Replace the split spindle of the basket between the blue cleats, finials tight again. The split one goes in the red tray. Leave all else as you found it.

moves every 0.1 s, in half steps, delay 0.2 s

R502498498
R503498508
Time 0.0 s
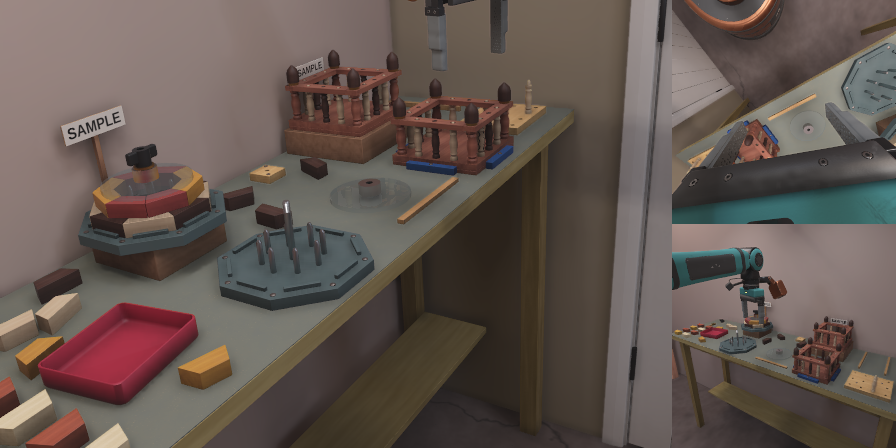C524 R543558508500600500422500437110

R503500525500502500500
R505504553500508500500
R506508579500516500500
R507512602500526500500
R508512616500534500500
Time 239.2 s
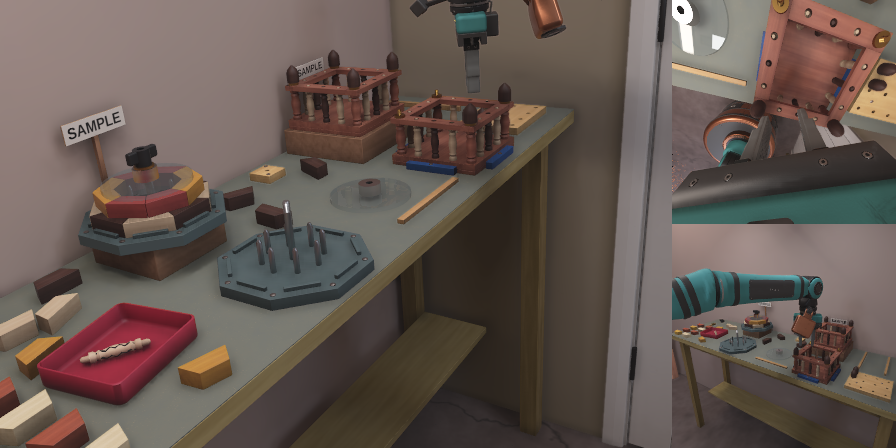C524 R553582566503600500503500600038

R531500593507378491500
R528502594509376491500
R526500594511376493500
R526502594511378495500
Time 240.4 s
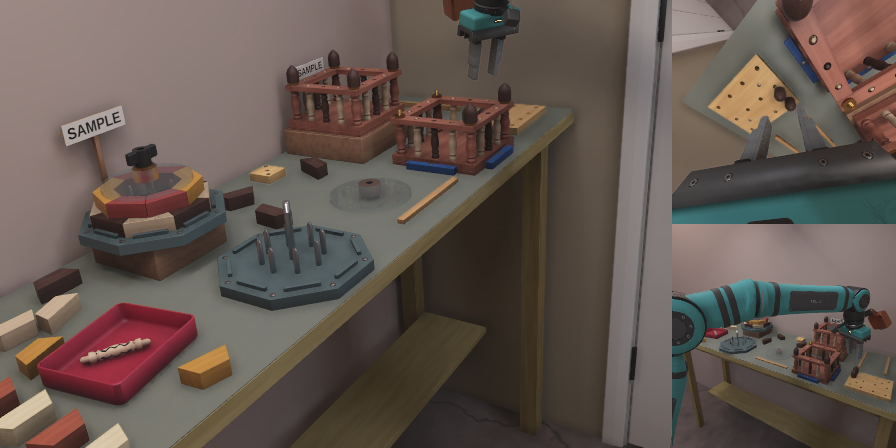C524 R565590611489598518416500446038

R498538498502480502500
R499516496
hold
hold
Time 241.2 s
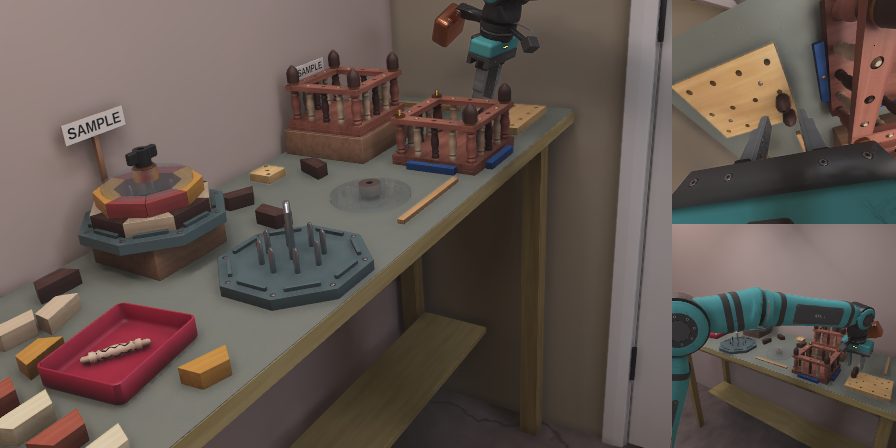C524 R565602613482597516435500424038

R500540498
R500530498
R500518498
hold
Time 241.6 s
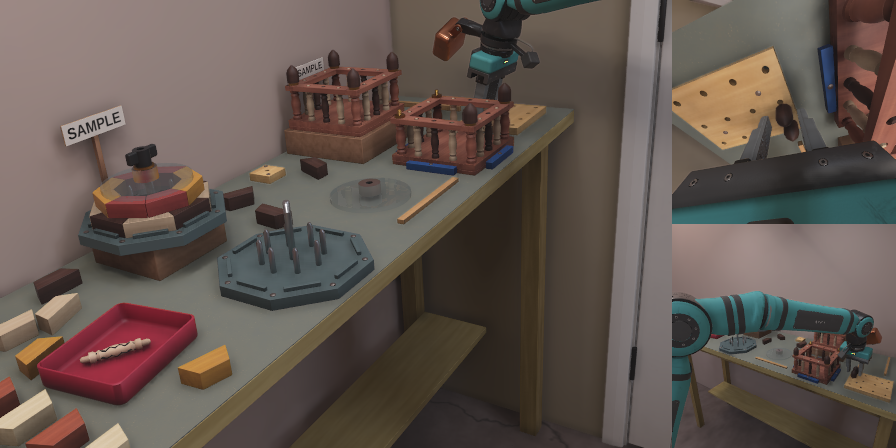C524 R565609613482597516435500424038

hold
hold
R500496498500498500462
hold
hold
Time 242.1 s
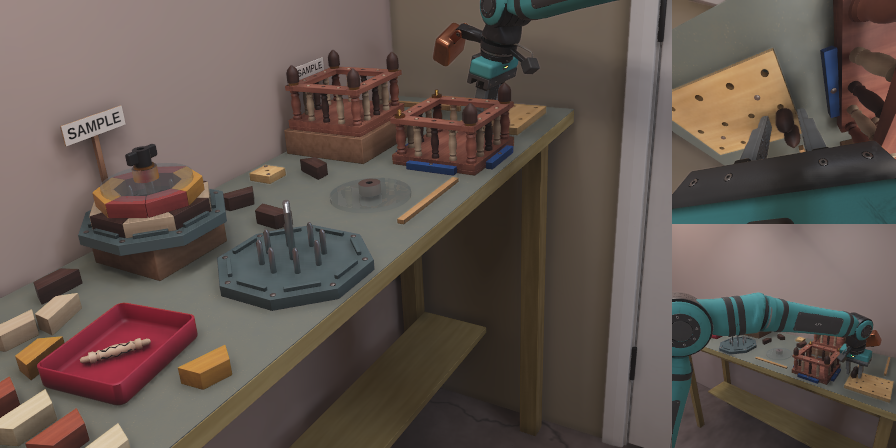C524 R565611613482597516435500424038

hold
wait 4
R500480496
R500456496
R500422496502492500500
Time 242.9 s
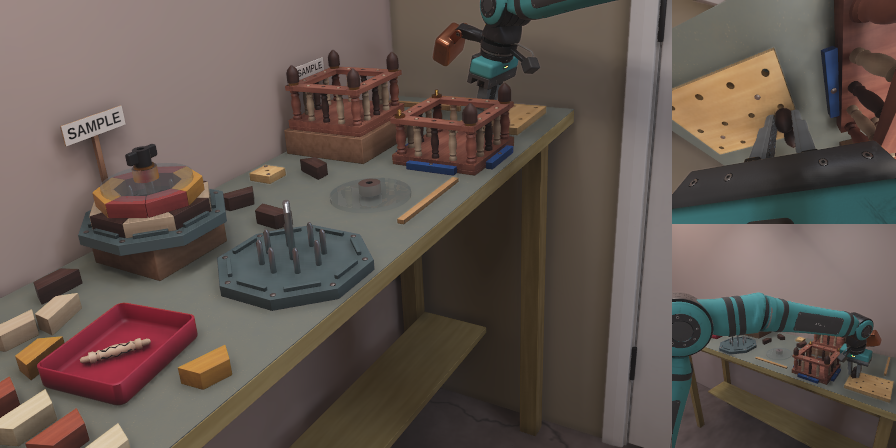C524 R565611613482597515435500424022

R499396496502478500500
R493378491500444500500
R484378482500412500500
R462400463498388500500
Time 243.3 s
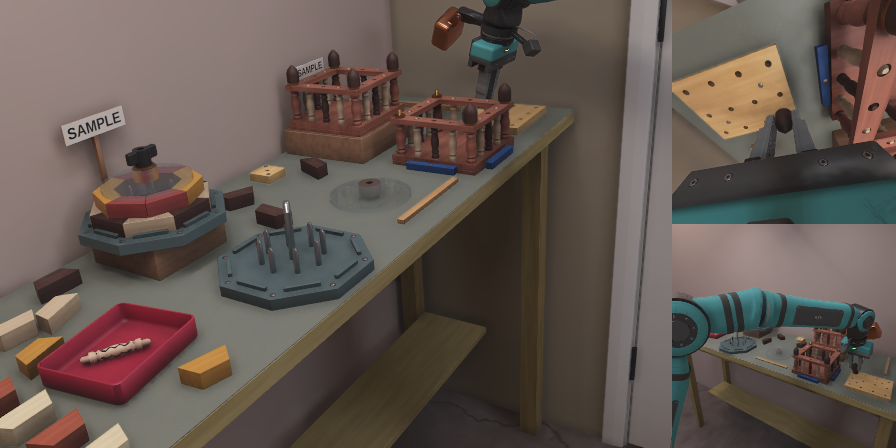C524 R565600613481597515439500421022

R439426444498378500500
R416458427498372500500
R408480418498370500500
R404494411498368502500
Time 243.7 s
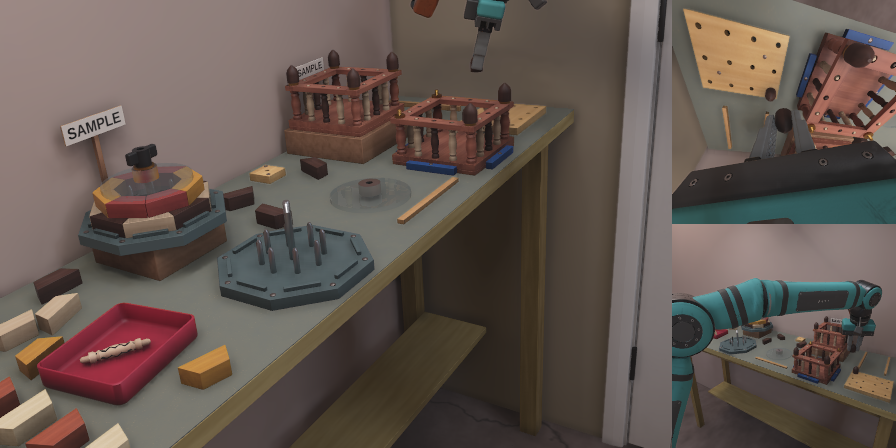C524 R560582608476597502493501400022

R405496409498368500500
R404498411498366500500
R406498414498368500500
R408498418498376500500
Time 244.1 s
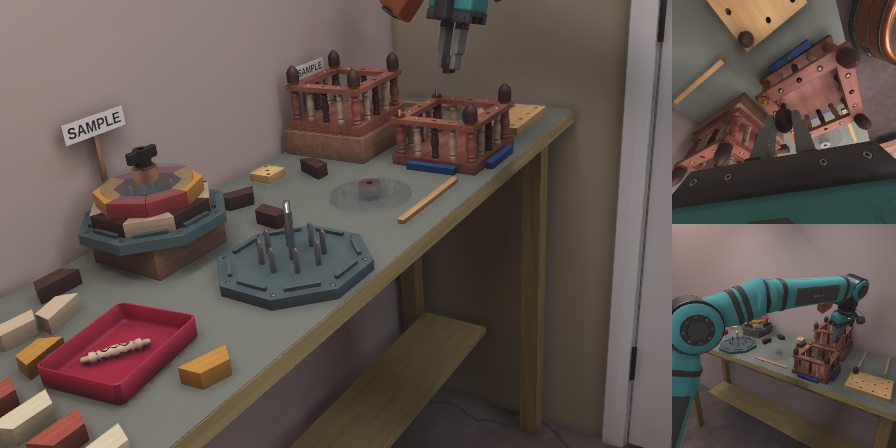C524 R545579594482597485566501425022

R413498423498392500500
R426498434498424498500
R446498451498458498500
R469498472498484500500
